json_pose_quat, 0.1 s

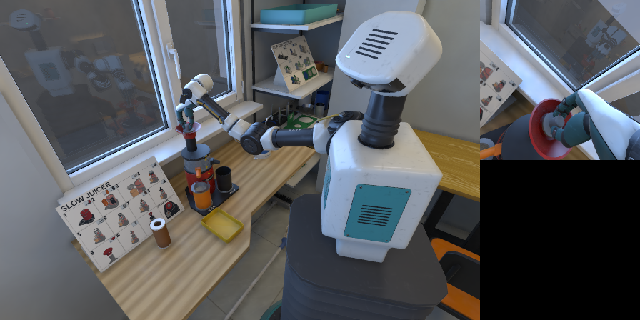R 652 -436 381, 0 0 -100, 96 -28 0, 16, tips 15 30 124, 24 60 126, 7 62 126, -10 43 56, -22 42 51. Base. Camera 150 491 884, 22 -79 -57, -97 -24 -5
{"arm": {"position": [0.652, -0.436, 0.381], "rotation": [0.003, 0.799, 0.601, -0.001], "gripper": 0.016, "thumb": [0.015, 0.030, 0.124], "index": [0.024, 0.060, 0.126], "middle": [0.007, 0.062, 0.126], "ring": [-0.010, 0.043, 0.056], "little": [-0.022, 0.042, 0.051]}, "base": [0.000, 0.000, 0.000]}

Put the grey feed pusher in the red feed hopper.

{"arm": {"position": [0.652, -0.436, 0.373], "gripper": 0.001, "thumb": [0.017, 0.045, 0.120], "index": [0.022, 0.052, 0.123], "middle": [0.006, 0.054, 0.123], "ring": [-0.010, 0.042, 0.056]}, "base": [0.000, 0.000, -0.001]}
